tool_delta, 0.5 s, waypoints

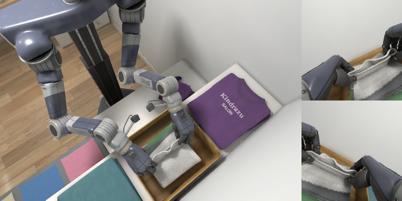R 7 775 39, 45 88 -17, 57 -42 -70, 3, tips 14 36 124, 20 55 126, 4 53 125, -13 48 122, -28 50 109. L 121 775 130, 4 87 -49, -56 42 71, 1, tips 16 -37 125, 23 -53 126, 4 -53 126, -13 -47 122, -28 -49 109. Base. Camera 1286, 0 93 37, 100 0 0

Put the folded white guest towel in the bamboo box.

R501498498496500499509t501496500i500507499m500509500r500513500l500512500 L500502498503500501506t500503499i498492499m501493499r501488499l500489500
